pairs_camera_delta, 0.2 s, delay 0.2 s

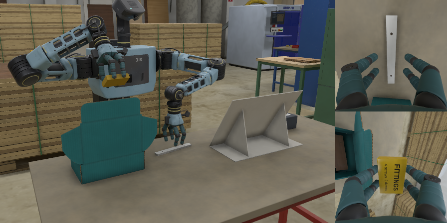R -185 -114 1109, 35 90 -27, 48 -42 -77, 49, tips 19 -31 131, 19 34 131, -19 33 131, -19 -32 131. L 29 133 1460, 0 96 28, 59 22 -78, 55, tips 19 36 131, 19 -36 131, -19 -36 131, -19 36 131. Base. Camera 1388, 0 -96 -28

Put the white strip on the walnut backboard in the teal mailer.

R: position x=+0 y=+0 z=+0 grip=-15 thumb thumb_x=+0 thumb_y=+10 thumb_z=-2 index index_x=+0 index_y=-18 index_z=-4 middle middle_x=+0 middle_y=-18 middle_z=-4 ring ring_x=+0 ring_y=+16 ring_z=-3 | L: position x=-3 y=+25 z=+6 grip=-10 thumb thumb_x=+0 thumb_y=-5 thumb_z=+0 index index_x=+0 index_y=+5 index_z=+0 middle middle_x=+0 middle_y=+5 middle_z=+0 ring ring_x=+0 ring_y=-5 ring_z=+0 | base forward=+0 left=+0 turn_left=+0.0
